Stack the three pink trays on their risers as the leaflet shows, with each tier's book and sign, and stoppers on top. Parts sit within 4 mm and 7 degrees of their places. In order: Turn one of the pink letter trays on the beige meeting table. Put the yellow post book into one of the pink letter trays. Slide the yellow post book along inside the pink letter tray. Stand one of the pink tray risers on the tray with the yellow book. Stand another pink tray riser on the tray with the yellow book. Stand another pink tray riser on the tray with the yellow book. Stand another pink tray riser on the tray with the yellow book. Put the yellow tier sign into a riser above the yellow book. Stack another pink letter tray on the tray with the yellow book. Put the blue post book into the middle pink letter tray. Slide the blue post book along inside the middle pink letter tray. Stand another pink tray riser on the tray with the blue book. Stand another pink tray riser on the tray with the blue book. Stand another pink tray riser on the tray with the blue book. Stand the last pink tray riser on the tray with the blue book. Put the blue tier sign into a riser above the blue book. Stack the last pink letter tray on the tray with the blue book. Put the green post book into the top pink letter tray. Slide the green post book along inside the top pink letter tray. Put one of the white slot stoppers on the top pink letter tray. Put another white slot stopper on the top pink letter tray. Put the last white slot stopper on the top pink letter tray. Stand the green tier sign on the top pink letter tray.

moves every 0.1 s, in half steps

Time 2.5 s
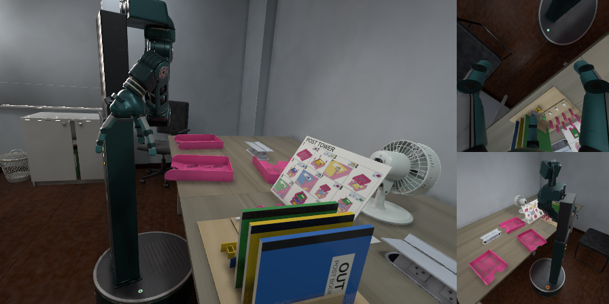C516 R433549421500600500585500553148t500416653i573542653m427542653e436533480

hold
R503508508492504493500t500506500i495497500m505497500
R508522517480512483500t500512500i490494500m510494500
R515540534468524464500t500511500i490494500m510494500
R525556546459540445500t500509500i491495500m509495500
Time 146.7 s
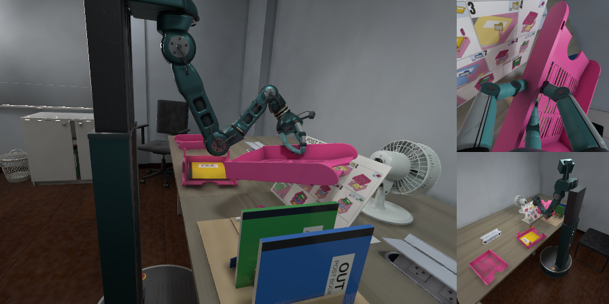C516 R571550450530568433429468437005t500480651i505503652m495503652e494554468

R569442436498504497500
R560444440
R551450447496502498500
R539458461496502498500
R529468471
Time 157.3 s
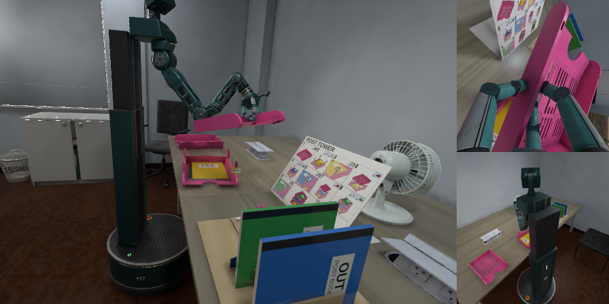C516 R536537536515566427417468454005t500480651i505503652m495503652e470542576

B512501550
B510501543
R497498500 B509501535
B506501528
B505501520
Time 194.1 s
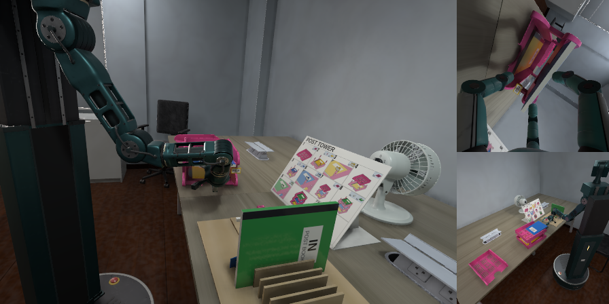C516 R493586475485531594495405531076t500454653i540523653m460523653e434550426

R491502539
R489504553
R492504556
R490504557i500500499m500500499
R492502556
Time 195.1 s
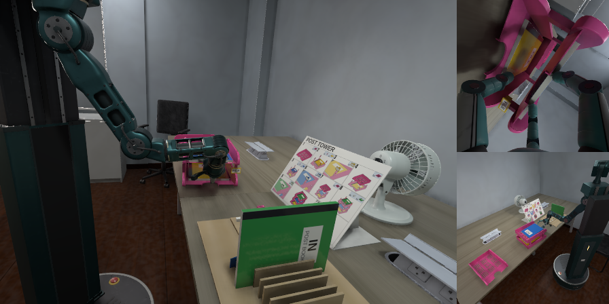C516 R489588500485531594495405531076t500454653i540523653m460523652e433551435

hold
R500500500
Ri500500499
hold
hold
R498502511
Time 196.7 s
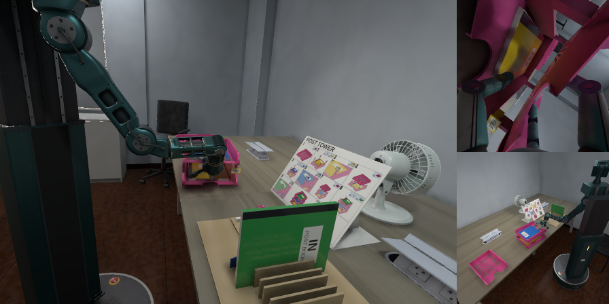C516 R487591514485531594495405531076t500454653i540523653m460523652e433549441

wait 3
Rm500500501
Ri501500500
Rm500500502
hold
Ri501500501m499500501
R500502497m499501500
R501504494m499501498
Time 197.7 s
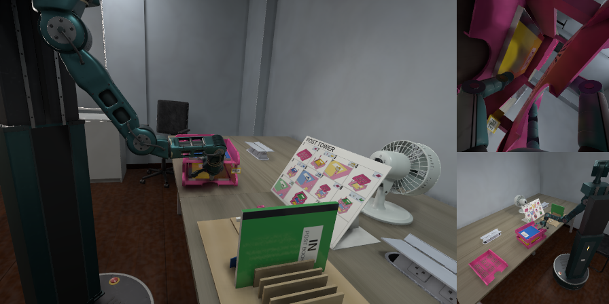C516 R487591514485531594495405531076t500454653i540523653m460523654e433549441

R499506496
R500506497m500500499
R500504500
Rm501499501
R500502497i498499499m502499501
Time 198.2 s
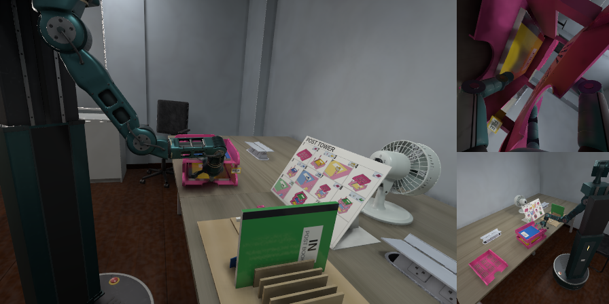C516 R487592514485531594495405530077t500454653i541524653m459524653e434549441

R501502494m503499501
R501502494i497498498
R501502494m503498500
Rm503498499
hold
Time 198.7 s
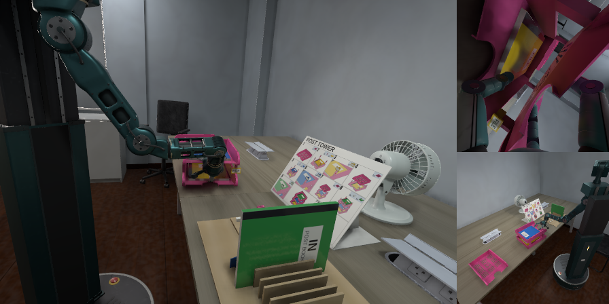C516 R487592513485531594495405530076t500454653i540523651m460523653e434549441

R500504497
hold
hold
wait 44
R502492489t500502500i499499501m501500500
R504480475t500508500i494496501
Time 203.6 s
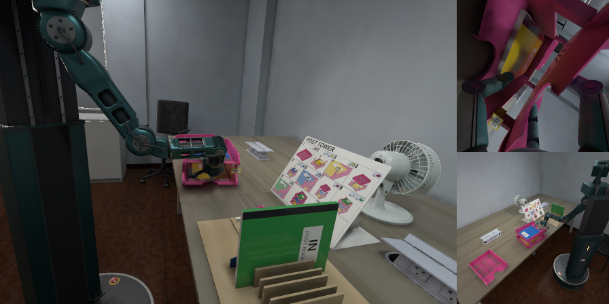C516 R487591511485531594495405531074t500455653i539523652m461523653e433549441

R507478452t500512500i490494501
R510482433t500512500i490494501
R513484420501500502500t500512500i490494501
R516484414502504503500t500505500i491495500
R512488409503518510500t500505500i495497500
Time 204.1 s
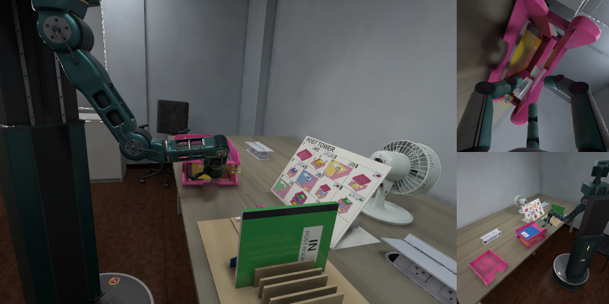C516 R490586493487530594497405530052t500471653i525514653m461523653e433551433

R510490403503536520500t500503499i496498498m505497499
R510488396505558534500t500513496i486492494m517490496
R509488388508576544500t500501500i499499500m504498500
R507490385511586549500m504498501
R508490387514588549500m504498502
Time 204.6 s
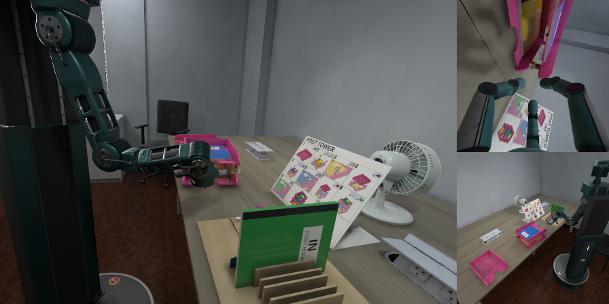C516 R494583465535528589543410512040t500475652i521512652m469518652e418557423

R508488387517588547500t500502499i498499499m504498499
R509488388519588546500t500513495i485491493m515491494
R509486388522588543500t500499500i501501500m503498500
R511486387525588544500t500495502m501499502
R511486387527588542500i509505504m498501503
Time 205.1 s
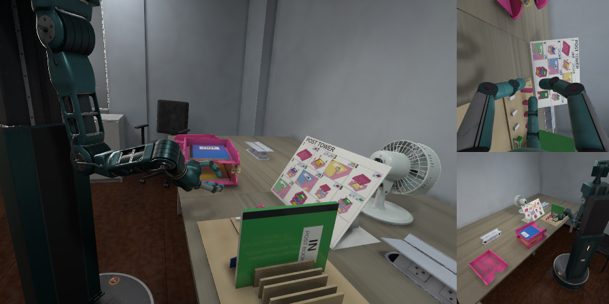C516 R497580435578538549561437453033t500475652i520512651m477513652e404561421

R513486390527586540500m500500501
R510488400526578535500
R510490413524570529500
R509490431521556522500
R506492451515540516500
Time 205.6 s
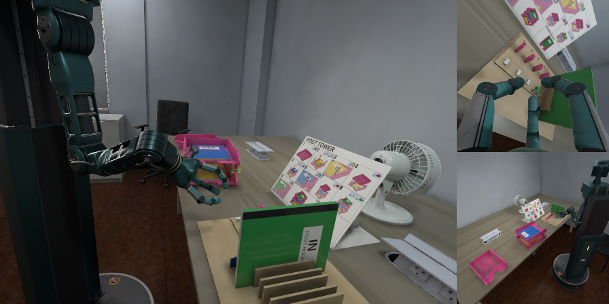C516 R500577411583554509533465412035t500474652i522513652m477513652e402561420

R502496473509522508500
R502500489
R499502498500502500500
R500500500
hold
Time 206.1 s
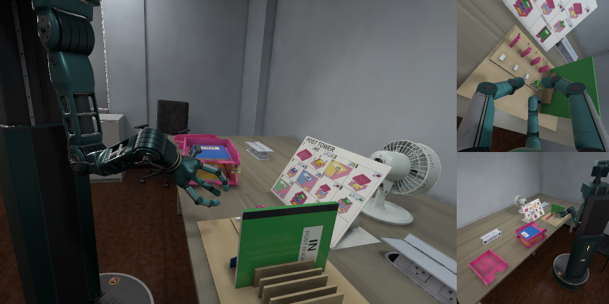C516 R500577409582557505527467410035t500474652i522513652m477513652e402561420

B500500508
B500500522
R501500502 B500500539
B499500552
R501500504 B499500564
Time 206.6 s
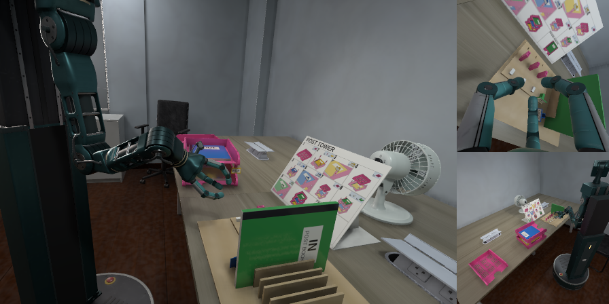C516 R502577424581556514538467413035t500474652i522513652m477513652e404561422

B499500572
B500500576
B499500576
B499500572
B499500565
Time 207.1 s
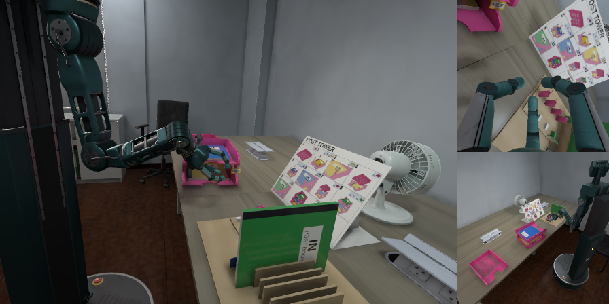C516 R500577458575557535559467426035t500474652i522513652m477513652e405561431

B500500554
B500500540
R500500497 B500500525
B502500510
R500500497 B511500501
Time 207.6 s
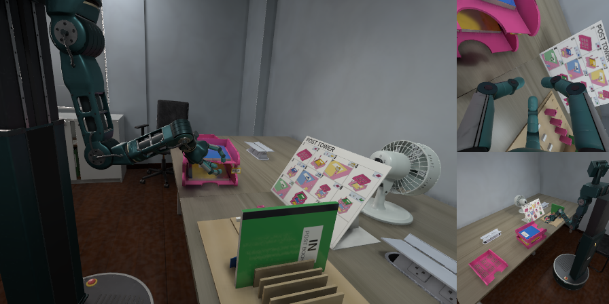C516 R497577471571556542566467433035t500474652i522513652m477513652e405561435

B525500498
B540500499
B552500500
B559500500
B560500500
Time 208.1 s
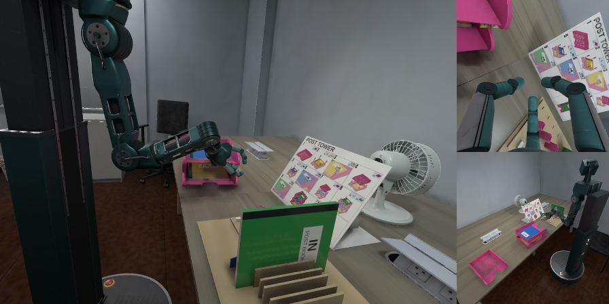C516 R521578471571557542566467433035t500474652i522513652m477513652e426561435

B554500500
B544500500
B530500500
B515500500
R494496499 B504500492
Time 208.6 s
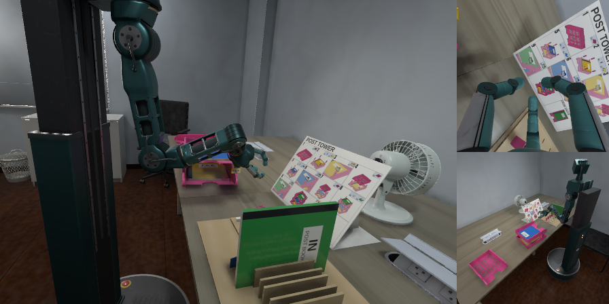C516 R538578471571557542566468433035t500474652i522513652m477513652e446561435

B499500478
B499500459
R500500497 B499500444
R505502496 B500500433
B500500429
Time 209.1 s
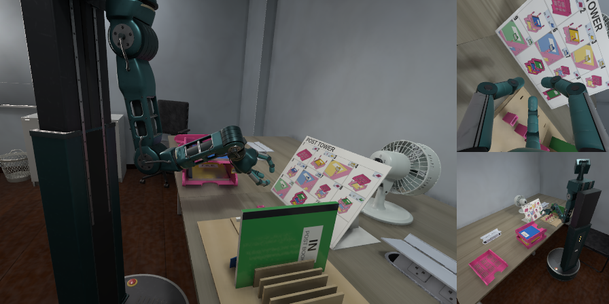C516 R542577449577557529554467422035t500474652i522513652m477513652e445561430

B500500429
B499500435
B499500446
B500500461
B500500479
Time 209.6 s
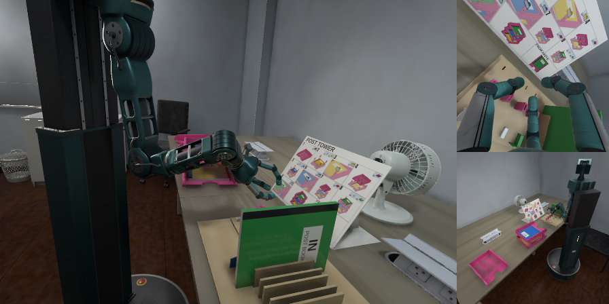C516 R541577424581556514538467413035t500474652i522513652m477513652e444561424

R501500502
R500500503
hold
hold
hold
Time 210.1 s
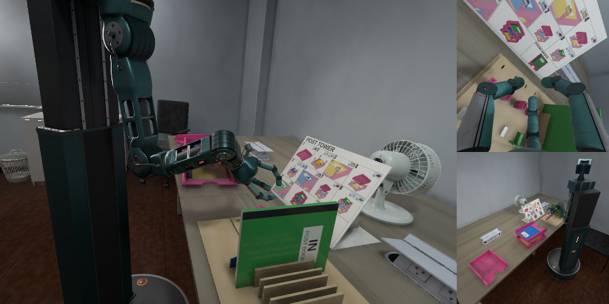C516 R541577424581556514537467413035t500474652i522513652m477513652e443561424

R500502497501502502500
R504508489502508513500
R510514477503516528500
R519524458507528547500
R525534439508540561500
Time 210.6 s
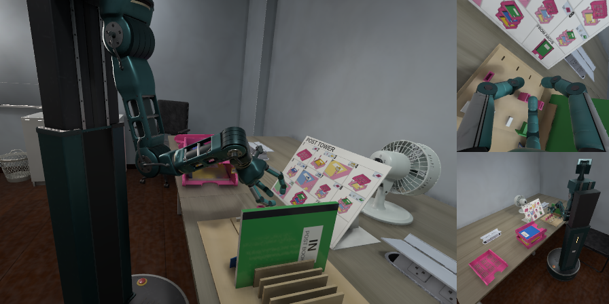C516 R543582417567574506531479407035t500474652i522513652m477513652e450559421

R529536429511552572500
R528532427512558573500
R523524430514558569500
R517518435514554562500
R511514447513546550500
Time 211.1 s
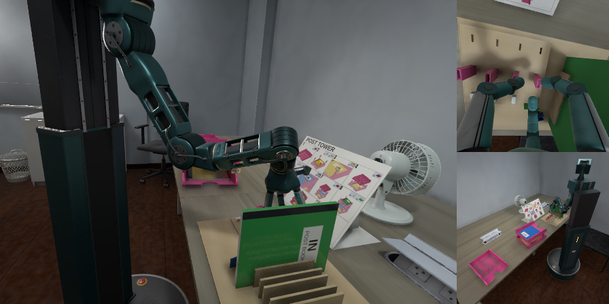C516 R548589399513599496490498401035t500474652i522513652m477513652e477547410

R506518461510536537500
R502524479508520521500
R500526493503508508500
R498518501
hold
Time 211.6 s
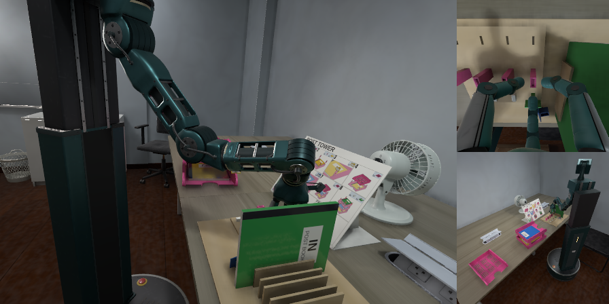C516 R548595396499600500477500403035t500474652i522513652m477513652e484540405

R500502500
hold
hold
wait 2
R500512500
R499524498
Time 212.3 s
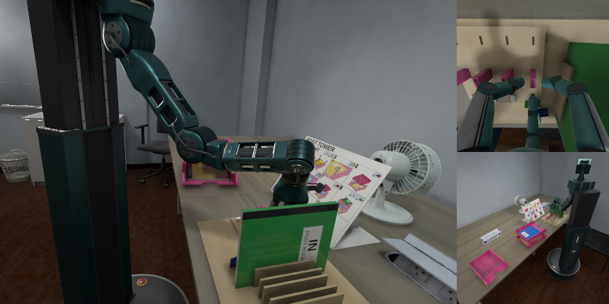C516 R548595396500600500477500403035t500474652i522513652m477513652e484541405

R499530498
R499528498
R500524500
R500520500
R500512500
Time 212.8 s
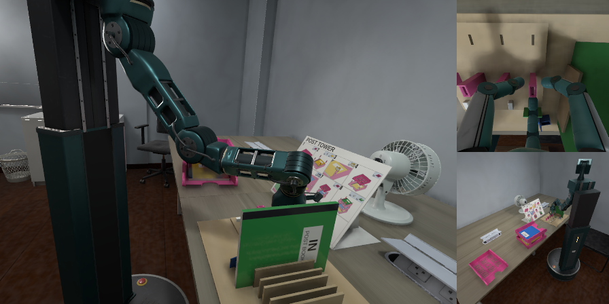C516 R547602395500600500477500403035t500474652i522513652m477513652e484541405

hold
R500500500
hold
Rt500510500i492495500m509495500
Rt500513500i489494498m508495501
Rt500512500i488493497m509495500
Ri487493496
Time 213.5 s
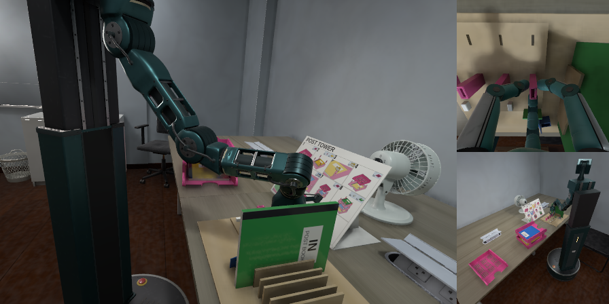C516 R548603395500600500477500403015t500485653i514508651m485509653e484541405

Rt500504500i488493495
Rt500506498i487492493m503498499
Rt500509497m505497498
Rt500511495i488493493m507496498
Rt500513493m508496497
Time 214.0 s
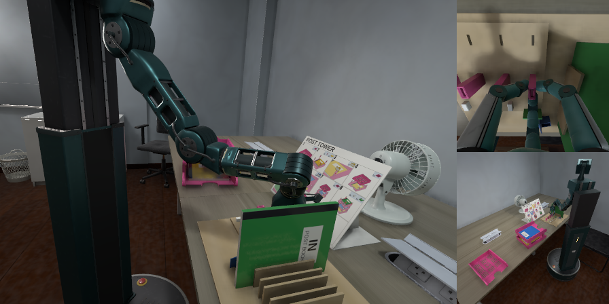C516 R548603395500600500477500403012t500486654i511506651m487508653e484541405

Rt500514492m509495496
hold
hold
R500488500
R500474500
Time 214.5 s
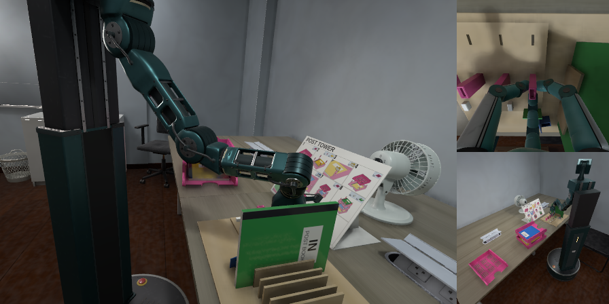C516 R547602395500600500477500403011t500486653i511507652m487508653e484541405

R500460500
R500452500
R500448500
R500452500
R500470500
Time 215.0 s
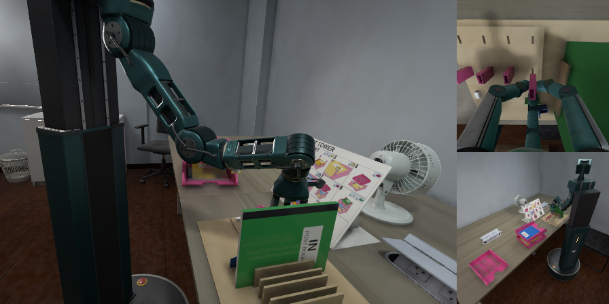C516 R547590395500600500477500403011t500486653i511507652m487508653e484541405

hold
hold
hold
R499488518500502497500
R495476541501504492500
